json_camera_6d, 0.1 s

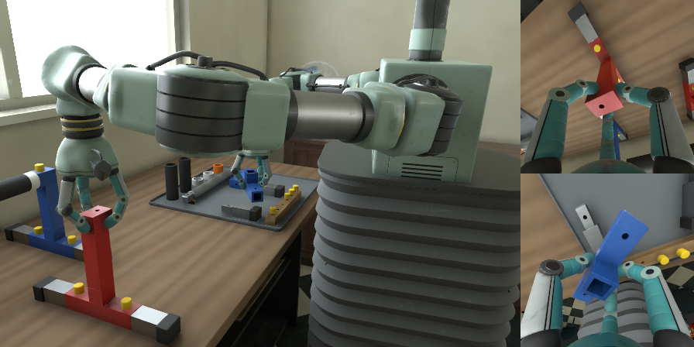R -17 30 1099, -3 94 33, 97 -5 24, 22, tips 0 -29 146, 6 13 140, -6 13 140. L -281 81 659, -2 95 32, -40 28 -87, 29, tips 0 21 144, 19 -11 145, -22 -11 145. Base. Camera 1280, 2 -95 -32
{"right": {"position": [-0.017, 0.030, 1.099], "rotation": [-0.248, -0.324, 0.913, 0.968, -0.052, 0.244], "gripper": 0.022, "thumb": [0.000, -0.029, 0.146], "index": [0.006, 0.013, 0.140], "middle": [-0.006, 0.013, 0.140]}, "left": {"position": [-0.281, 0.081, 0.659], "rotation": [0.918, 0.146, -0.370, -0.397, 0.282, -0.873], "gripper": 0.029, "thumb": [0.000, 0.021, 0.144], "index": [0.019, -0.011, 0.145], "middle": [-0.022, -0.011, 0.145]}, "base": [0.000, 0.000, 0.000]}

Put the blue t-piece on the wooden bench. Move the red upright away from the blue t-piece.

{"right": {"position": [-0.040, 0.053, 1.027], "rotation": [-0.032, -0.324, 0.945, 0.999, 0.026, 0.043], "gripper": 0.007, "thumb": [0.000, 0.004, 0.129], "index": [-0.014, -0.008, 0.120], "middle": [0.014, -0.008, 0.120]}, "left": {"position": [-0.281, 0.080, 0.659], "rotation": [0.917, 0.150, -0.370, -0.398, 0.282, -0.873], "gripper": 0.014, "thumb": [0.000, -0.005, 0.130], "index": [-0.017, 0.006, 0.118], "middle": [0.016, 0.008, 0.116]}, "base": [0.000, 0.000, 0.000]}
